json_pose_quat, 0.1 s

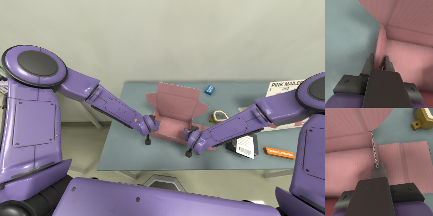R 428 -123 21, 60 -3 -80, -7 -100 -2, 2. L 453 101 34, 56 -5 -83, -13 -99 -3, 31. Base. Camera 123 9 614, 61 7 -79, 12 -99 0
{"right": {"position": [0.428, -0.123, 0.021], "rotation": [0.002, 0.947, -0.034, 0.319], "gripper": 0.002}, "left": {"position": [0.453, 0.101, 0.034], "rotation": [0.006, 0.954, -0.065, 0.291], "gripper": 0.031}, "base": [0.000, 0.000, 0.000]}

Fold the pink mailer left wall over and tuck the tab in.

{"right": {"position": [0.428, -0.122, 0.015], "rotation": [0.009, 0.950, -0.031, 0.311], "gripper": 0.000}, "left": {"position": [0.455, 0.108, 0.037], "rotation": [-0.026, 0.952, -0.070, 0.296], "gripper": 0.022}}
